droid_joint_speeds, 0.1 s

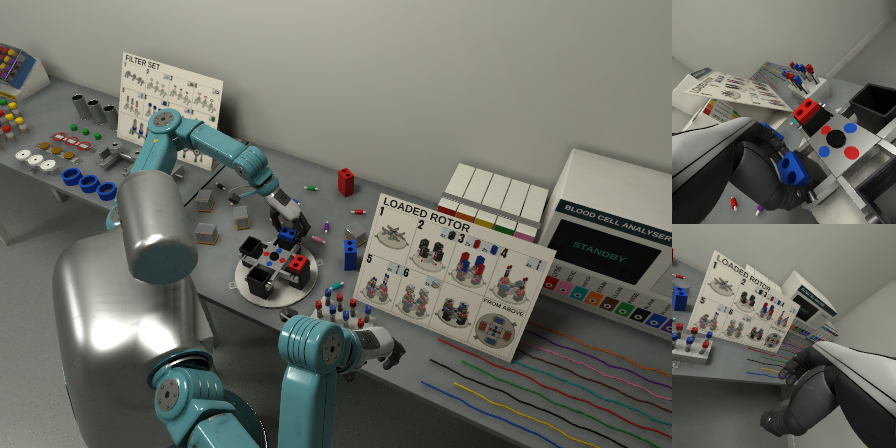R joints 140 77 -68 115 -81 109 -141, 399 -371 311, 0 0 -100, 100 0 0, 51, tips 15 14 124, 21 79 125, 4 80 125. L joints 124 60 -100 126 94 -54 13, 467 155 100, 1 0 -100, -58 81 -1, 44, tips 15 -16 124, 21 -76 125, 4 -74 124. Torso joints 187. Base. Camera 175 -684 1092, 31 60 -74, 89 -46 0

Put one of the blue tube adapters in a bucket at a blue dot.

[0.01, 0.00, 0.01, 0.01, 0.01, 0.01, 0.01, 0.47, 0.000, 0.000, 0.000, 0.000, 0.000, 0.000, 0.000, 0.000, 0.000, 0.00, 0.01, 0.00, 0.02, 0.00, 0.00, 0.01, 0.46, 0.000, 0.000, 0.000, 0.000, 0.000, 0.000, 0.000, 0.000, 0.000, 0.000, 0.000, 0.000, 0.00]
